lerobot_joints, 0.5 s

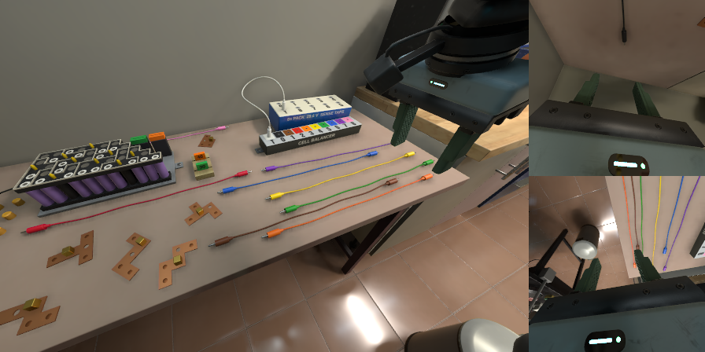R joints 159 48 -92 115 111 -113 -38, 435 -258 1008, 6 -25 -97, 97 26 -1, 60. L joints 156 67 -111 50 58 -100 -98, 466 784 976, -17 56 -81, -95 -30 0, 60. Torso joints 267. Base. Camera 237 -9 1171, 71 -7 -70, -10 -99 0
{"right_j1.pos": 158.6, "right_j2.pos": 47.5, "right_j3.pos": -91.9, "right_j4.pos": 114.7, "right_j5.pos": 110.9, "right_j6.pos": -113.1, "right_j7.pos": -38.2, "right_grip.pos": 54, "left_j1.pos": 156.3, "left_j2.pos": 66.7, "left_j3.pos": -111.4, "left_j4.pos": 50.1, "left_j5.pos": 58.3, "left_j6.pos": -99.9, "left_j7.pos": -98.2, "left_grip.pos": 54, "t1.pos": 267.1, "forward.pos": 0.0, "left.pos": 0.0, "turn_left.pos": 0.0}

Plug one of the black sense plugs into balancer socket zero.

{"right_j1.pos": 157.5, "right_j2.pos": 48.2, "right_j3.pos": -92.2, "right_j4.pos": 115.9, "right_j5.pos": 109.9, "right_j6.pos": -112.2, "right_j7.pos": -37.8, "right_grip.pos": 55, "left_j1.pos": 147.6, "left_j2.pos": 71.0, "left_j3.pos": -110.2, "left_j4.pos": 56.3, "left_j5.pos": 59.9, "left_j6.pos": -94.5, "left_j7.pos": -91.1, "left_grip.pos": 54, "t1.pos": 267.1, "forward.pos": 0.0, "left.pos": 0.0, "turn_left.pos": 0.0}
